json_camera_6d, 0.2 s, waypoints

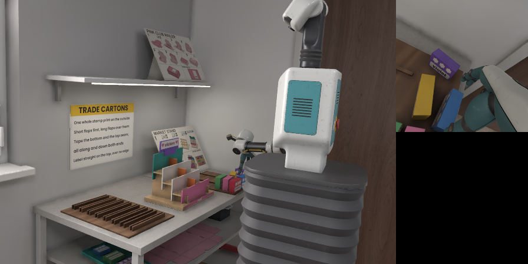R 253 204 1968, -17 96 23, 58 -9 81, 92, tips 15 -6 124, 24 100 126, 6 101 125, -10 40 66, -21 39 60. Base. Camera 575, 6 -99 -15
{"arm": {"position": [0.253, 0.204, 1.968], "rotation": [-0.797, -0.272, 0.540, 0.579, -0.088, 0.810], "gripper": 0.092, "thumb": [0.015, -0.006, 0.124], "index": [0.024, 0.100, 0.126], "middle": [0.006, 0.101, 0.125], "ring": [-0.010, 0.040, 0.066], "little": [-0.021, 0.039, 0.060]}, "base": [0.000, 0.000, 0.000]}

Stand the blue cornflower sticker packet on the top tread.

{"arm": {"position": [0.253, 0.207, 1.968], "rotation": [-0.798, -0.271, 0.539, 0.578, -0.089, 0.811], "gripper": 0.092, "thumb": [0.015, -0.006, 0.124], "index": [0.024, 0.100, 0.126], "middle": [0.006, 0.101, 0.125], "ring": [-0.010, 0.040, 0.065], "little": [-0.021, 0.039, 0.060]}, "base": [0.000, 0.000, 0.000]}
